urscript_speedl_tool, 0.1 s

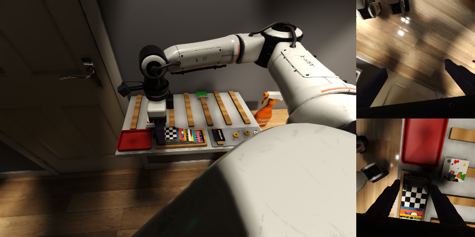R -58 403 324, 0 100 0, -6 0 100, 68. L -404 206 15, 0 100 0, -76 0 -65, 128. Base. Head -40 46. Camera 461, 0 72 70, 100 0 0

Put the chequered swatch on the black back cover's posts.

speedl(in_tool([0.000, 0.000, 0.000, 0.00, 0.00, 0.00]), a=5) # right
rq_move(119) # right
speedl(in_tool([0.000, 0.000, 0.000, 0.00, 0.00, 0.00]), a=5) # left
rq_move(0) # left
set_base([0.000, 0.000, 0.00])
set_head([0.00, 0.00])
